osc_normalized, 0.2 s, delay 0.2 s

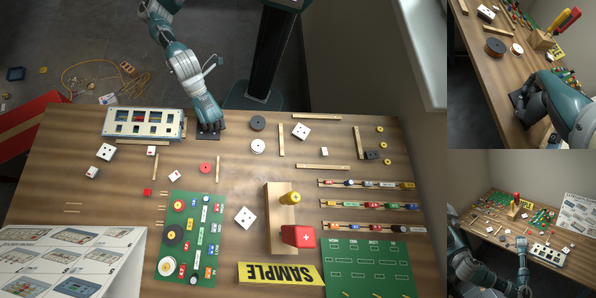R 489 -48 8, 5 7 -100, 53 85 8, 8, tips 18 30 106, 18 63 108, 6 43 74, -10 40 66, -21 39 60. Base. Camera 776 104 667, -30 -12 -95, -39 92 1

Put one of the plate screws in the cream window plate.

[0.000, 0.000, 0.000, 0.000, 0.000, 0.000, 0.92, 0.000, 0.024, -0.003, 0.000, -0.026, -0.001, 0.000, 0.000, 0.000, 0.000, 0.000, 0.000, 0.000, 0.000, 0.000, 0.000, 0.000, 0.000]
